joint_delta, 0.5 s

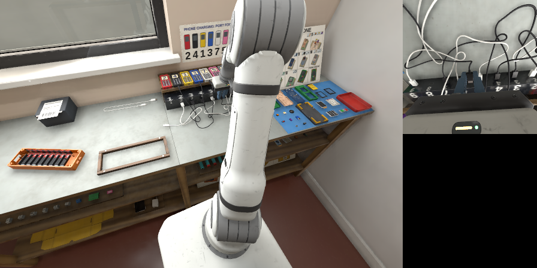R joints 27 21 106 8 40 -26, 563 -229 70, 26 -3 -97, 10 99 0, 15. Torso joints 325. Base. Camera -6 120 572, 59 -25 -77, -39 -92 0

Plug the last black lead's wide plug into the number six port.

R517554469511480474485 B500500500
